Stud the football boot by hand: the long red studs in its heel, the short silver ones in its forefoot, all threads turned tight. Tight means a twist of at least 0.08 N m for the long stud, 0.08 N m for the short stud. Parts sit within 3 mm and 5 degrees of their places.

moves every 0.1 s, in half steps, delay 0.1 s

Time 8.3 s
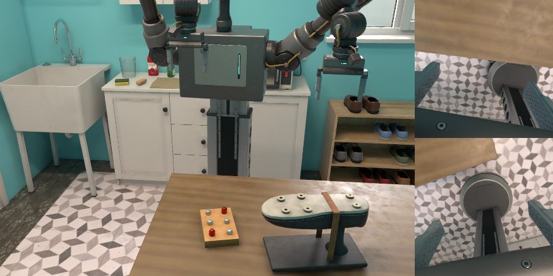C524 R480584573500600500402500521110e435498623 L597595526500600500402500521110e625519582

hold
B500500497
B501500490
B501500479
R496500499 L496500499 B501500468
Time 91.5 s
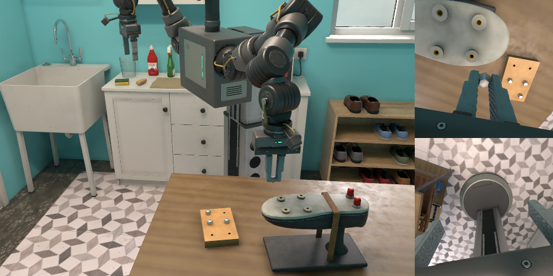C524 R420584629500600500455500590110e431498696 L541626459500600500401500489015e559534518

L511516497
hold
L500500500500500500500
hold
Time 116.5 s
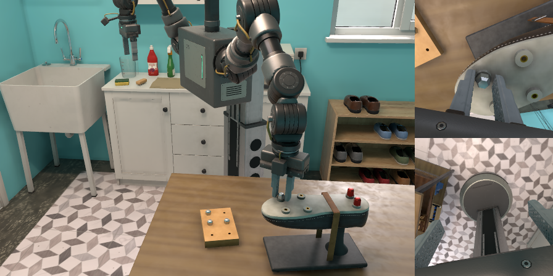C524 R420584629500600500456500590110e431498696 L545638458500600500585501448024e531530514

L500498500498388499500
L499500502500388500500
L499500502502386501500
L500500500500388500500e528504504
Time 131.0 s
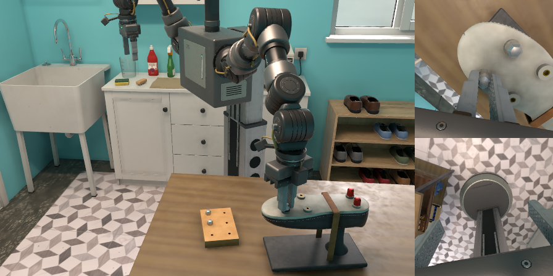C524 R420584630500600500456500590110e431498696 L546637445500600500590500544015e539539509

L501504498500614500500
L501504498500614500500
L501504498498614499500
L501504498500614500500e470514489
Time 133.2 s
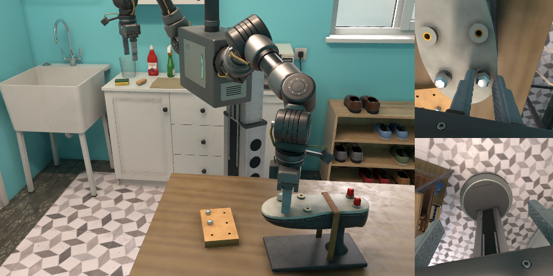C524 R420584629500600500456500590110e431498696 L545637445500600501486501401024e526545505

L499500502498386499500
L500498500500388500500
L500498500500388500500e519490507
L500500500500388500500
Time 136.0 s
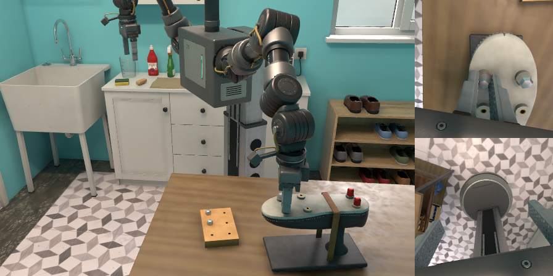C524 R420584629500600500456500590110e431498696 L545637445500600500515500599015e543540509

L501500498498618499500
L501500498498620499500
L499500498500620500500
L499500498500620500500
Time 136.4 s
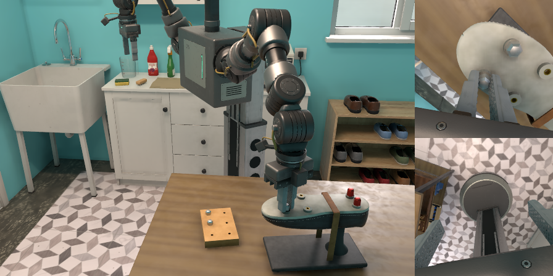C524 R420584630500600500456500590110e431498696 L546637445500600500591500541015e538539509

L499500498498618499500
L499500498498618499500
L499500498500618500500e471512492
L499500498500620500500
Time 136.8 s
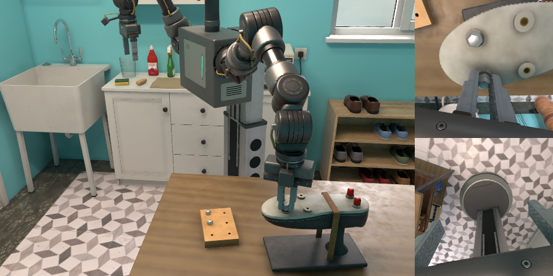C524 R420584629500600500455500590110e431498696 L546637445500600500589500455015e532539508

L499500498499620502500
L499500498499620502500
L498500499500620500500
L498500499500620500500
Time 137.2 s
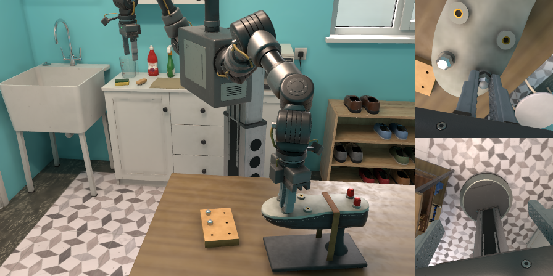C524 R420584629500600500456500590110e431498696 L546637445500600500521500402015e527543506

L496500499500620500500
L498500499500622500500e479534486
L498500499500622500500
L498500499500620500500
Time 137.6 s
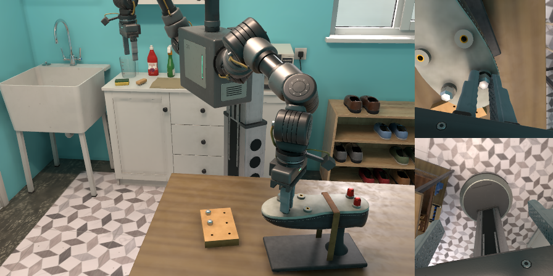C524 R420584629500600500456500590110e431498696 L546637445500600500437500422015e523548504

L498500499500612500500e493518494
L498500501500570500500
hold
hold
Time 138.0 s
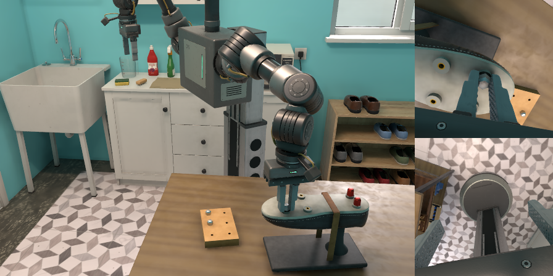C524 R420584629500600500456500590110e431498696 L546637445500600500401500486015e521552502

hold
L498500501500500500510
L498500501500500500509
hold
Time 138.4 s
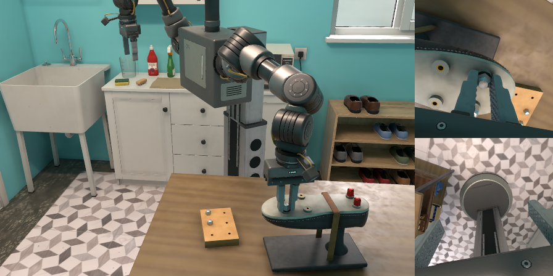C524 R420584629500600500456500590110e431498696 L545637445500600500401500488024e521553502

L502500501
L502500501499472502500
L502498501499426502500
L500498500500392500500
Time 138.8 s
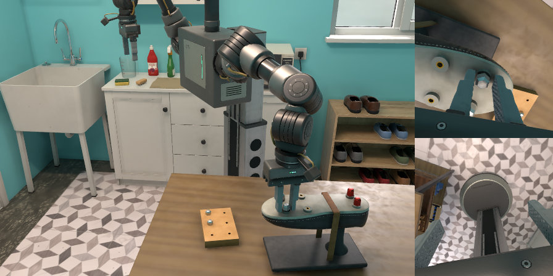C524 R420584629500600500456500590110e431498696 L545638445500600500404500473024e521552502

L500498500500382500500
L500498500500384500500
L499498502500382500500
L500500500500382500500
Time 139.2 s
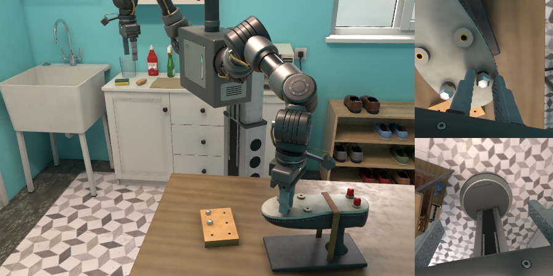C524 R420584629500600500456500590110e431498696 L545637445500600500448500415024e525546505

L500500500500382500500
L499500502501382498500
L500498500501384498500
L500498500500382500500
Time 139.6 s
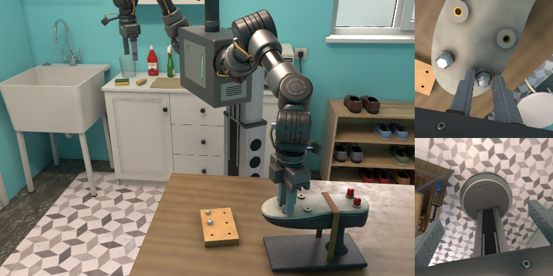C524 R420584629500600500456500590110e431498696 L545637445500600500543500410024e529542507

L500500500500384500500
L500500500500384500500
L500498500501384498500
L500498500501384498500
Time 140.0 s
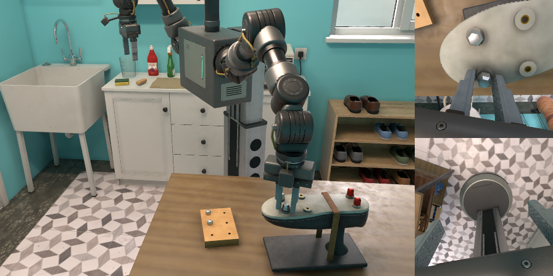C524 R420584629500600500456500590110e431498696 L545637445499600500597501474024e535539508

L500500500498384499500
L500500500498382499500e520500504
L501498502500382500500
L500500500502384501500
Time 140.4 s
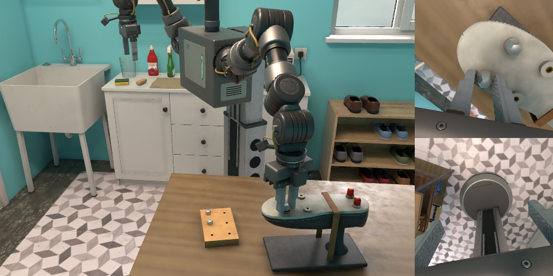C524 R420584629500600500456500590110e431498696 L545637445500600500582500558024e540539509

L500500500502384501500
L500500500501384498500
L500500500501382498500
L499498502500384500500
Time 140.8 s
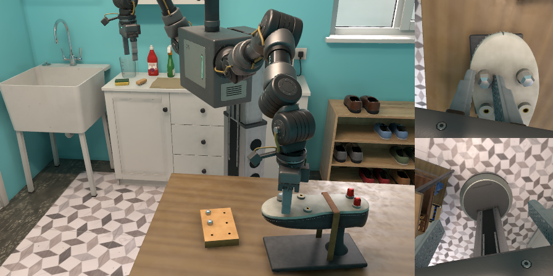C524 R420584629500600500456500590110e431498696 L545637445500600500509500600024e546541509

L499500502500382500500
L500500500500408500486
L500500500500456500500
hold
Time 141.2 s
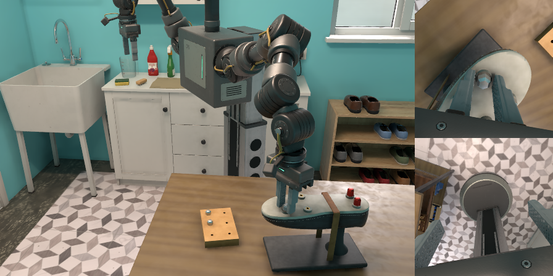C524 R420584629500600500456500590110e431498696 L545637445500600500440500580022e550546508

hold
hold
hold
L500498500500528500495e487488501
L500500500500574500504
